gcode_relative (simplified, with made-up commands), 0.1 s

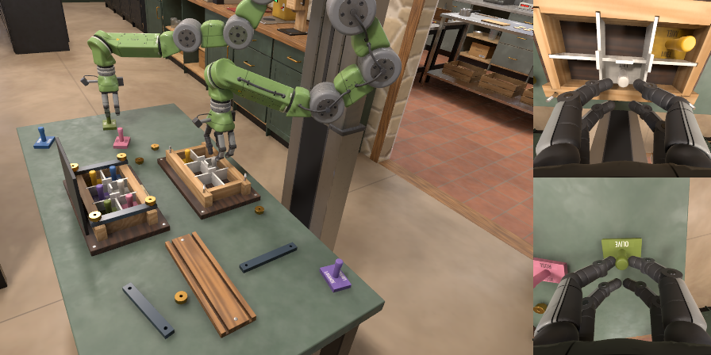R 528 -503 60, 0 0 -100, -24 -97 0, 15, tips 19 -15 146, 18 16 146, -18 8 145, -18 -9 145. L 337 3 94, 0 0 -100, 3 -100 0, 28, tips 19 23 146, 18 -21 146, -18 -18 146, -18 18 146. Base. Camera 838 912 697, -51 -66 -55, -82 56 9

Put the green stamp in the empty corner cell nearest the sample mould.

T1 G91 G1 X0.0 Y-0.1 Z3.5 A0.0 B0.0 C0.0 S0.0
T1 M100 (thumb) 0.0 3.1 -1.8
T1 M100 (index) 0.0 -4.4 -3.2
T1 M100 (middle) 0.0 -4.9 -3.3
T1 M100 (ring) 0.0 4.7 -3.3
T2 G91 G1 X3.3 Y3.9 Z8.7 A0.0 B0.0 C1.4 S35.9
